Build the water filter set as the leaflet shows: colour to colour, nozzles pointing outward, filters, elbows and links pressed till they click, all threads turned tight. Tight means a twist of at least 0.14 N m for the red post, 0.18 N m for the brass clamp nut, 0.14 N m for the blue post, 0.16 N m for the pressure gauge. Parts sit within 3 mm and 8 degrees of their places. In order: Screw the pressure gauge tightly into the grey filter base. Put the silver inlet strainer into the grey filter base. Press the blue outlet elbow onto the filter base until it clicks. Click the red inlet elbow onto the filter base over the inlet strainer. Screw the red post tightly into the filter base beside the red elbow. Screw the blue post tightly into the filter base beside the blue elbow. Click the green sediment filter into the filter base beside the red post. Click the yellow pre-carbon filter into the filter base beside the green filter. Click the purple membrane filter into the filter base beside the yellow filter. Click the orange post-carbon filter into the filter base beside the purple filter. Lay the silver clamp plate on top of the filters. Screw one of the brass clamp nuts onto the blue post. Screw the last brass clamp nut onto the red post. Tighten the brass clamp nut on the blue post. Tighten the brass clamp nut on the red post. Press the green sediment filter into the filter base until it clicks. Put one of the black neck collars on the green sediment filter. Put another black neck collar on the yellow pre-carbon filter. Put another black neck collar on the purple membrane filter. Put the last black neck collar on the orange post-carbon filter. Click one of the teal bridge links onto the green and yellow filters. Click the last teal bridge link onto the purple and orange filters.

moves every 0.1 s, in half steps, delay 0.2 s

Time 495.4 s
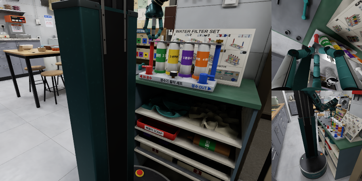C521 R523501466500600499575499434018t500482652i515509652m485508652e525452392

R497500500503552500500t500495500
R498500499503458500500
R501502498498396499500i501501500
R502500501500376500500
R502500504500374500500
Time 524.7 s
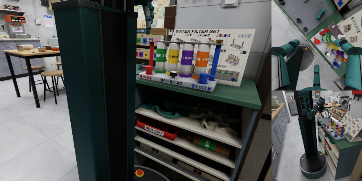C521 R509489433511591541598498478110t500437653i555531653m445531653e515466348

R608490427486550518500
R607494423486554518500
R604498418487556516500
R600500414487558516500
R596502409487560513500
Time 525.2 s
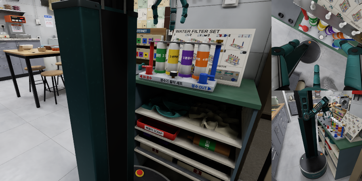C521 R537486414508596527580510441110t500437653i555531653m445531653e513466343

R593504404487562510500
R587506401487564510500
R582508397489564509500
R577510394489564506500
R571510390488564504500
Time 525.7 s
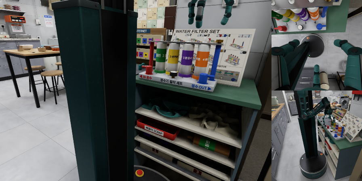C521 R561487390507599513536510407110t500437653i555531653m445531653e511466344

R568510386488564501500
R564508384489562499500
R560506382489560499500
R554506378490558497500
R549504375489556496500
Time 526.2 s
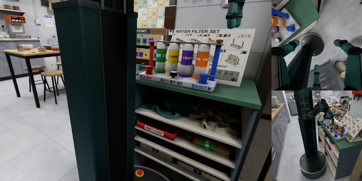C521 R578489360508600501481503402110t500437653i555531653m445531653e513466346

R544502374491552495500
R539500372492550493500
R535500373492546493500
R531500384492538493500
R525500399493530495500
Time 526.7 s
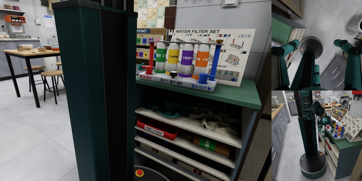C521 R590490328509599492438499422110t500437653i555531653m445531653e521466344

R516504426495520497500
R511510453496510498500
R505508478498504497500
hold
hold
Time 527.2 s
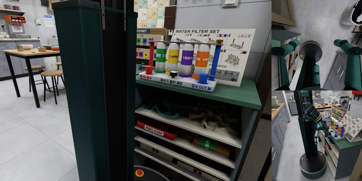C521 R594491307510599486424499435110t500437653i555531653m445531653e527465338

hold
hold
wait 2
E494500
E476498
E448495
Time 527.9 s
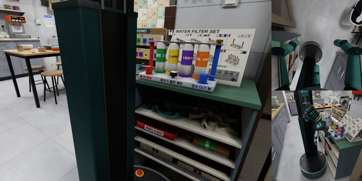C521 R594491307511598486424499435110t500437653i555531653m445531653e527465338

E415491
E385487
E361485
E344483
E337483
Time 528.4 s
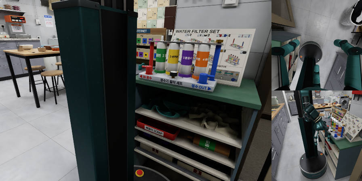C521 R594491307511598486424499435110t500437653i555531653m445531653e527465338

E339483
E351484
E371486
E398489
E432493
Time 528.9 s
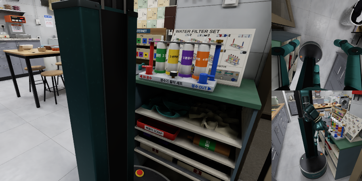C521 R594491307511598486424499435110t500437653i555531653m445531653e527465338

hold
hold
hold
hold
hold
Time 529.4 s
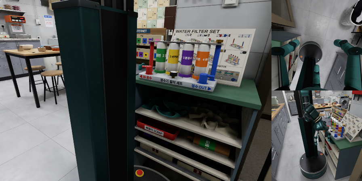C521 R594491307511598486424499435110t500437653i555531653m445531653e527465338

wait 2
R501496502497490499500t500508500i496497500m504498500
R502492503494478499500t500514500i491495500m509495500
R507494507492466498500i490494500m510494500
R514502510490456499500i490494500m510494500
R526516521488444501500i490494500m510494500
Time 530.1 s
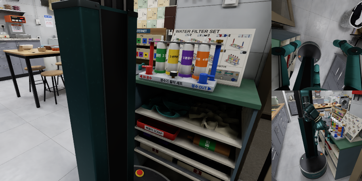C521 R595491307512598485429498430099t500444653i551529653m449530653e527465338

R541530533487438502500t500502500i490494500m510494500
R557546549488436503500t500507500i495497500m505497500
R568556558489436505500t500511500i495497500m505497500
R572560560488436508500t500503499i496497499m505497499
R567558556490436509500t500509498i484491496m516491496
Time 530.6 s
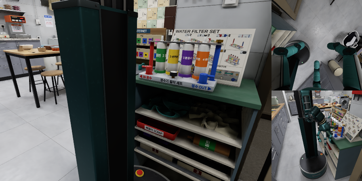C521 R603496314520596482471489405072t500453653i537521653m463521653e533464337

R559552552490436509500t500502499i498499499m502499499
R552546545487438509500t500512498i489494497m511494497
R544540540485438510500t500499501i506504502m494504502
R538536535485438510500
R530534530485436510500
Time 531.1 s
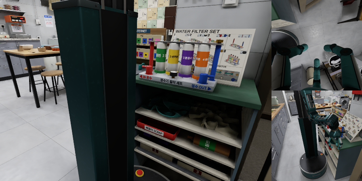C521 R620511328521596484528478407050t500464651i528516651m472516651e549459338

R523530528483436511500
R517526522485438513500
R512524518485438513500
R505522514483438514500
R498520511482438512500
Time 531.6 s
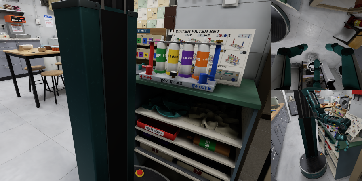C521 R627520336521596482576472441059t500462652i533519653m467519653e563451342

R492516506483440514500
R484514501481440515500
R477512498482440517500
R471512496482440517500
R467510491481440518500
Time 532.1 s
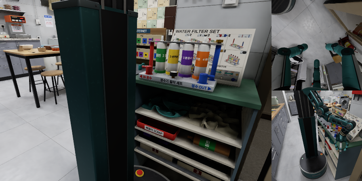C521 R627524338520595478598478496059t500462652i533519653m467519653e569448348

R462508487482440519500
R458506485483440521500
R454506482483440521500
R452504482483440521500
R451504480483442521500
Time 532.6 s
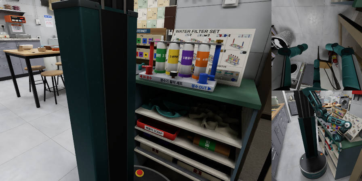C521 R618527335517595473587498550059t500462652i533519653m467519653e560453352

R447502478482442524500
R447502478483442526500
R447502478485442527500
R448502477487442528500
R448502477488442529500
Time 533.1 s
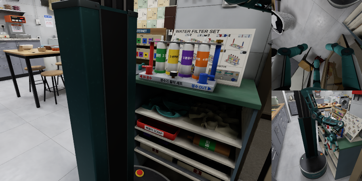C521 R604528330513594467547523585059t500462652i533519653m467519653e542462351

R451502477490442531500
R456502481492444532500
R463502484495446532500
R472504487498452530500
R481504489499458527500
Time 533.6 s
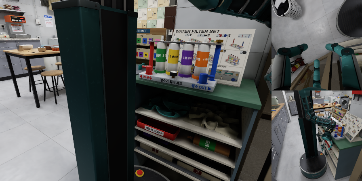C521 R591528324506593464490537593059t500462652i533519653m467519653e523466348

R488506493502470521500
R493506497502480513500
R497504499500490507500
R500502500
hold
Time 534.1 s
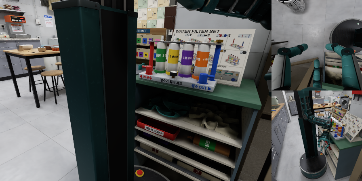C521 R586529322498593464453531583059t500462652i533519653m467519653e516466346

hold
hold
B495500506
B486500516
B475499529
R494498506500500500500 B465499540
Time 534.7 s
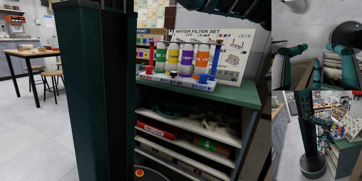C521 R586530322497593464451530582059t500462652i533519653m467519653e515466347

B456498550
B449497559
R498498501 B442496568
B436496572
B432495576
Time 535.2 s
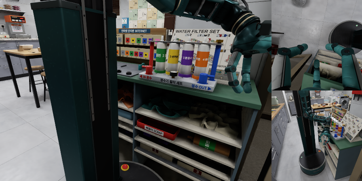C521 R574530346503593464439530573059t500462652i533519653m467519653e501466359

B431495579
B430495580
B430495579
B432495578
B437495573
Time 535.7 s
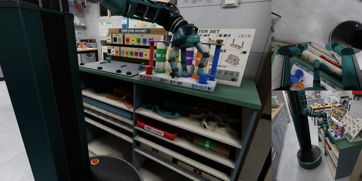C521 R542529383513593466421530554059t500462652i533519653m467519653e469466375

B443496565
B449497556
B457497547
B466498539
B476498527
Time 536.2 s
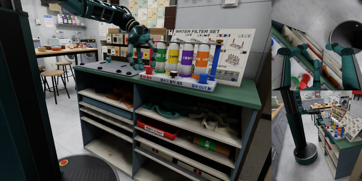C521 R505529408521593471410530532059t500462652i533519653m467519653e436466381

R504502499 B486499514
R505502497 B495499506
B500499509
B501499519
R502500502 B500499532
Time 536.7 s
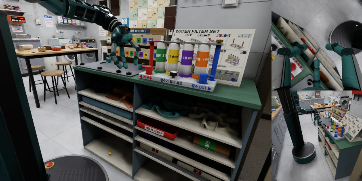C521 R491529413524593473408530524059t500462652i533519653m467519653e424466381

B500499541
B500499549
B500499556
B500499564
B500499570
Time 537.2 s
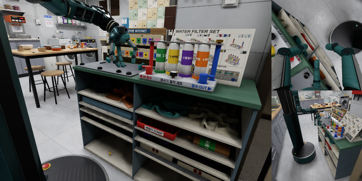C521 R487529423526593475405530513059t500462652i533519653m467519653e424466383

R499500502 B500499575
B500499579
B501499582
B501499583
B501499584
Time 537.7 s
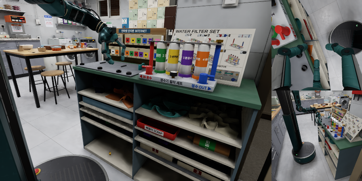C521 R472529442531593483405530489059t500462652i533519653m467519653e422466388

B501499583
B501499580
B501499576
B500499570
B501499564
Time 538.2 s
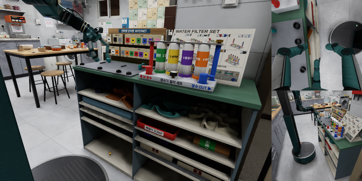C521 R449529459535593493413530461059t500462652i533519653m467519653e417466392

B501499556
B501499549
B501499540
R502500499 B501499530
B501499520
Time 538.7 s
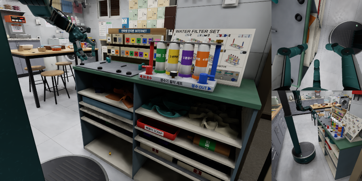C521 R429529467536593501424530442059t500462652i533519653m467519653e413466395

B500499510
R502500499
hold
hold
hold
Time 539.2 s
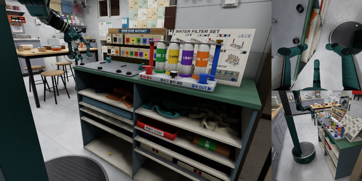C521 R424529469536593503428530437059t500462652i533519653m467519653e412466395

hold
B500500500
R500504500
R500512500e500512500
R500518500e500522500
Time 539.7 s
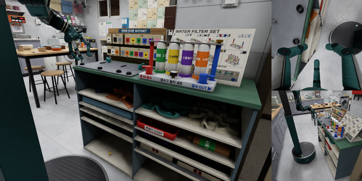C521 R424530469536593503428530438059t500462652i533519653m467519653e412466395

R500524500e500528500
R500530500e500532500
R500538500e500538500
R500544500e500542500
R500548500e501542502
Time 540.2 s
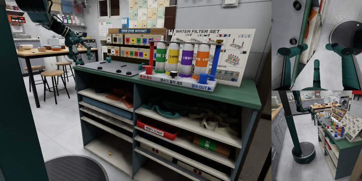C521 R424536469536593503428530438059t500462652i533519653m467519653e412471395

R500552500e499542503
R500548500e499542503
R500542500e500542500
R500540500e500542500
R500540500e500542500
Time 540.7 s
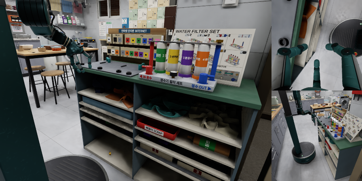C521 R424549469536593503428530438059t500462652i533519653m467519653e412482395

R500542500e500542500
R500544500e500542500
R500542500e500542500
R500542500e500542500
R500540500e500542500
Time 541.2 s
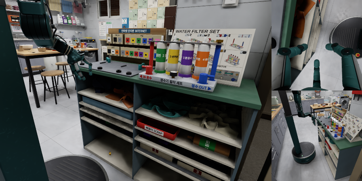C521 R424560468536593503428530438059t500462652i533519653m467519653e412494395

R500540500e500542500
R500542500e500542500
R500544500e500542500
R500542500e500542500
R500540500e500542500
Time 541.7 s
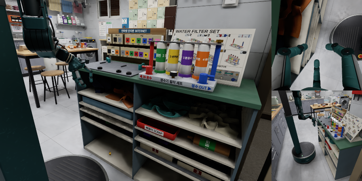C521 R424571468536593503428530438059t500462652i533519653m467519653e412505395

R500540500e500542500
R500540500e500542500
R500540500e500542500
R500540500e500542500
R500544500e500542500
